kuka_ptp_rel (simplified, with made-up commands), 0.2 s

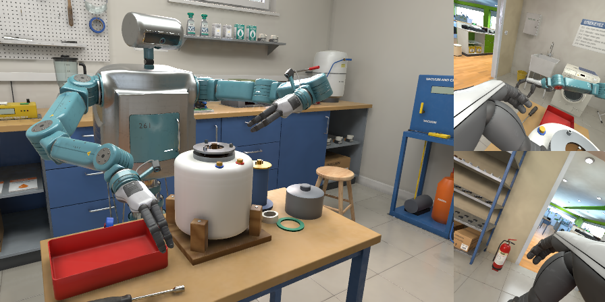R joints 74 29 -64 64 31 -36 60, 765 -202 896, 40 27 -88, 92 -16 37, 74, tips 15 2 124, 21 92 125, 4 92 125. L joints 100 28 -75 39 140 -88 -12, 594 146 1088, -58 -58 -57, -71 71 0, 76, tips 15 -1 125, 21 -92 126, 4 -92 125. Torso joints 247. Base. Camera 1331 -402 1243, -82 51 -26, 52 86 3

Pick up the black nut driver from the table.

R: PTP_REL {A1 -2.98, A2 1.46, A3 5.15, A4 2.00, A5 2.49, A6 -10.70, A7 -9.38}
R: GRIP(74.4)
L: PTP_REL {A1 0.00, A2 0.12, A3 0.01, A4 0.27, A5 0.00, A6 0.10, A7 0.10}
